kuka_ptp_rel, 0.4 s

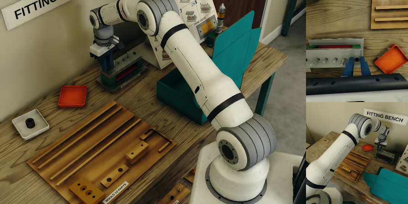R joints 41 60 64 0 55 164, 583 -455 946, 0 0 -100, 43 90 0, 17. Torso joints 611. Base. Camera 137 646 1913, 17 -69 -70, -97 -23 0

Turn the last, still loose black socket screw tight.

PTP_REL {A1 0.01, A2 0.18, A3 -0.10, A4 0.04, A5 -0.09, A6 -10.28}
